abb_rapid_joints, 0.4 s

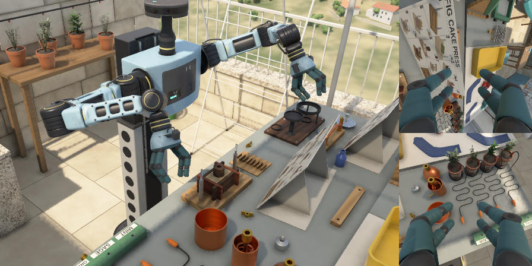R joints 95 94 -75 131 -106 87 -37, 435 -395 312, 52 -21 -83, -31 -95 5, 42, tips 18 -29 131, 19 29 131, -19 29 131, -19 -29 131. L joints 116 47 -91 98 -96 80 53, 579 181 409, 60 -6 -80, 80 1 60, 48, tips 18 32 131, 19 -32 131, -19 -32 131, -19 32 131. Torso joints 675. Base. Camera 1033 -1056 1008, -52 67 -53, 78 62 3
T_ROB_R: MoveAbsJ [94.6,94.1,-75.0,131.5,-106.0,87.3,-37.1], vmax, fine, tool0;
T_ROB_R: g_MoveTo 42.2;
T_ROB_R: Set_thumb [18.3,-29.2,131.1];
T_ROB_R: Set_index [18.6,29.2,131.5];
T_ROB_R: Set_middle [-18.6,29.3,131.5];
T_ROB_R: Set_ring [-18.6,-29.3,131.3];
T_ROB_L: MoveAbsJ [116.4,46.7,-90.9,98.4,-96.2,80.0,52.7], vmax, fine, tool0;
T_ROB_L: g_MoveTo 47.9;
T_ROB_L: Set_thumb [18.4,32.0,131.2];
T_ROB_L: Set_index [18.6,-32.1,131.2];
T_ROB_L: Set_middle [-18.6,-31.8,131.2];
T_ROB_L: Set_ring [-18.6,31.8,131.2];
Set_torso [675.1];
Set_base [0.0,0.0,0.0];

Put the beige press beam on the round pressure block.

T_ROB_R: MoveAbsJ [94.6,93.8,-75.0,131.2,-106.1,87.3,-37.1], vmax, fine, tool0;
T_ROB_R: Set_thumb [18.2,-29.1,131.1];
T_ROB_R: Set_index [18.6,29.1,131.5];
T_ROB_R: Set_middle [-18.6,29.2,131.5];
T_ROB_R: Set_ring [-18.6,-29.3,131.4];
T_ROB_L: MoveAbsJ [116.3,46.6,-91.0,98.1,-96.2,79.9,52.5], vmax, fine, tool0;
T_ROB_L: Set_index [18.6,-32.2,131.2];
T_ROB_L: Set_middle [-18.6,-31.9,131.2];
T_ROB_L: Set_ring [-18.6,31.9,131.2];
Set_base [61.6,12.3,-0.1];
